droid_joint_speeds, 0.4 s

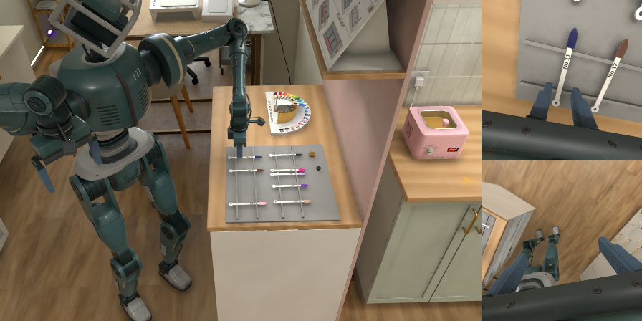R joints -15 132 41 99 -46 100 -146, 375 -300 506, 0 0 -100, 0 -100 0, 110. L joints 8 90 -52 127 60 -57 91, 245 375 50, -1 0 -100, 70 -71 -1, 30. Torso joints 489. Base. Camera 1137 -554 1191, -51 53 -68, 73 68 -1

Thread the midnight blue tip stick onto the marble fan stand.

[0.00, 0.00, 0.00, 0.00, 0.00, 0.00, 0.00, 0.00, -0.01, -0.03, -0.02, -0.04, -0.03, 0.02, -0.01, 0.82, 0.000, 0.000, 0.000, 0.000]
